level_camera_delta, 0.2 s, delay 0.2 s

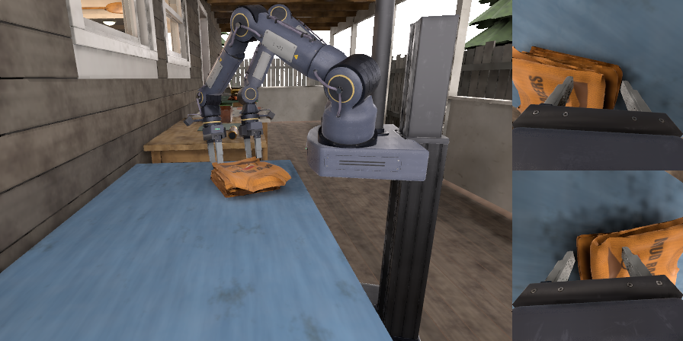R -14 282 1168, 8 98 -18, 42 -20 -88, 80. L -149 282 1104, 9 98 -18, -42 20 88, 80. Base. Camera 363, 0 28 96, 100 2 0

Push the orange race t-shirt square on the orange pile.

R504498492514500506515 L503498492514500506514 B500500500
